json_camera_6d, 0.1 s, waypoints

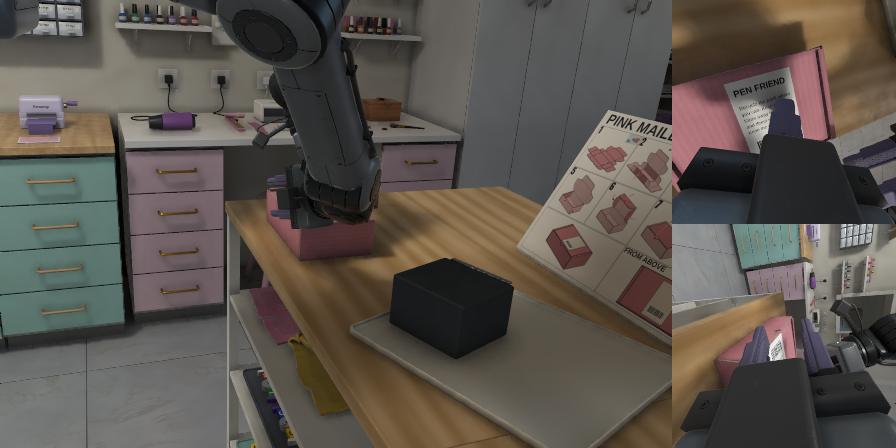R -91 -44 1007, -53 -2 85, -10 -99 -9, 40. L -13 -50 1120, 30 95 6, -7 9 -99, 0. Base. Camera 1276, 6 -94 -33
{"right": {"position": [-0.091, -0.044, 1.007], "rotation": [-0.841, 0.135, -0.524, -0.103, -0.991, -0.089], "gripper": 0.040}, "left": {"position": [-0.013, -0.050, 1.120], "rotation": [0.952, -0.294, -0.090, -0.067, 0.086, -0.994], "gripper": 0.000}, "base": [0.000, 0.000, 0.000]}

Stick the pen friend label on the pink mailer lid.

{"right": {"position": [-0.088, -0.050, 0.965], "rotation": [-0.840, 0.128, -0.527, -0.140, -0.990, -0.017], "gripper": 0.040}, "left": {"position": [-0.029, -0.053, 1.114], "rotation": [0.950, -0.295, -0.101, -0.078, 0.089, -0.993], "gripper": 0.000}, "base": [0.000, 0.000, 0.000]}
